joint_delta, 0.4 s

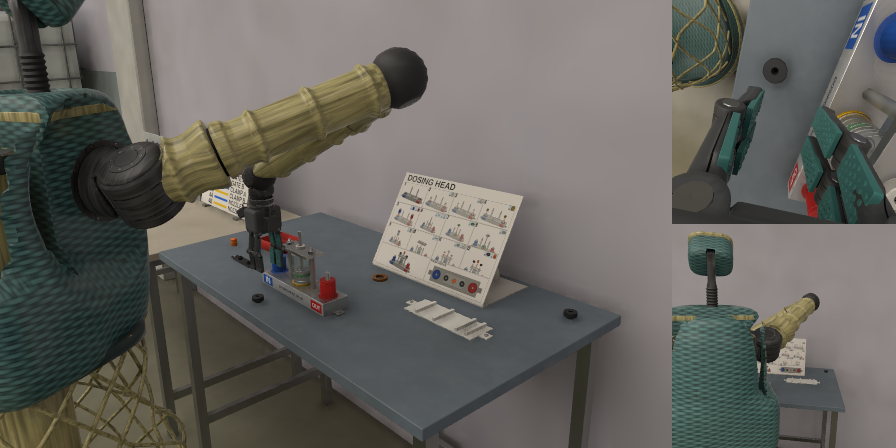R joints 119 46 45 137 -92 -61 17, 492 -172 119, -1 -2 -100, 92 -40 0, 46. Torso joints 729. Base. Camera -678 -1042 668, 83 47 -30, 48 -88 -4

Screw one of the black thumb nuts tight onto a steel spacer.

R438444491483430540416500 B500500500
